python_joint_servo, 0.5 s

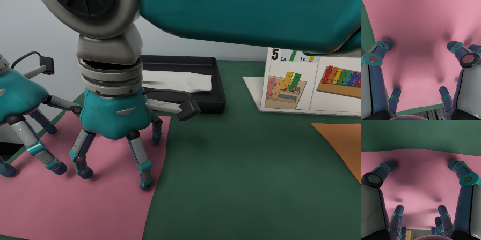R joints 67 3 -71 91 62 -87 -39, 316 108 20, 0 15 -99, -70 70 10, 103, tips 0 -60 124, 63 0 123, 0 56 125, -56 0 125. L joints 46 66 -61 130 -109 75 25, 322 233 21, 0 -17 -98, 69 -71 12, 112, tips 0 61 124, 64 0 123, 0 -64 123, -60 0 124. Torso joints 444. Base. Head 4 40. Camera 161 6 226, 76 5 -64, 7 -100 0
right.servo_j([1.174, 0.055, -1.246, 1.583, 1.083, -1.523, -0.684])
right.gripper.move(0.103)
right.move_thumb(0.000, -0.060, 0.124)
right.move_index(0.063, 0.000, 0.123)
right.move_middle(0.000, 0.056, 0.125)
right.move_ring(-0.056, 0.000, 0.125)
left.servo_j([0.795, 1.156, -1.072, 2.274, -1.896, 1.317, 0.440])
left.gripper.move(0.112)
left.move_thumb(0.000, 0.061, 0.124)
left.move_index(0.064, 0.000, 0.123)
left.move_middle(0.000, -0.064, 0.123)
left.move_ring(-0.060, 0.000, 0.124)
torso.move(0.444)
base.move(0.000, 0.000, 0.000)
head.move(0.070, 0.698)

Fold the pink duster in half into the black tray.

right.servo_j([1.163, 0.072, -1.251, 1.603, 1.069, -1.511, -0.681])
right.gripper.move(0.046)
right.move_thumb(0.000, -0.036, 0.122)
right.move_index(0.029, 0.000, 0.121)
right.move_middle(0.000, 0.030, 0.122)
right.move_ring(-0.030, 0.000, 0.122)
left.servo_j([0.780, 1.173, -1.069, 2.269, -1.890, 1.298, 0.417])
left.gripper.move(0.102)
left.move_thumb(0.000, 0.057, 0.123)
left.move_index(0.057, 0.000, 0.124)
left.move_middle(0.000, -0.056, 0.124)
left.move_ring(-0.057, 0.000, 0.123)
head.move(0.070, 0.700)
